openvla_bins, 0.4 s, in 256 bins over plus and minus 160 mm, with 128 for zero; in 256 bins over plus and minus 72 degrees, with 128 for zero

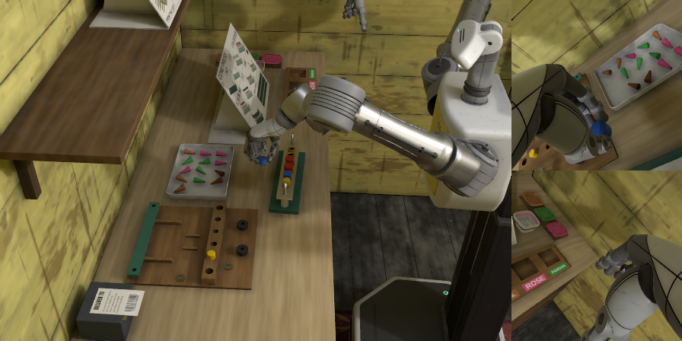R 346 -521 2068, 0 79 61, -31 -58 75, 104, tips 9 -10 133, 25 112 135, 7 113 135, -11 113 131. L 20 -38 1716, 0 79 61, 100 4 -5, 17, tips 16 -33 134, 26 -65 136, 6 -67 135, -11 -47 60. Base. Camera 1189, 0 -79 -61

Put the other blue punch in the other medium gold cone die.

128 128 128 128 128 128 255 128 128 128 128 128 128 128 128 128 128 128 128 168 88 178 128 128 128 4 128 128 128 128 128 128 128 128 128 128 128 128 128 128 128
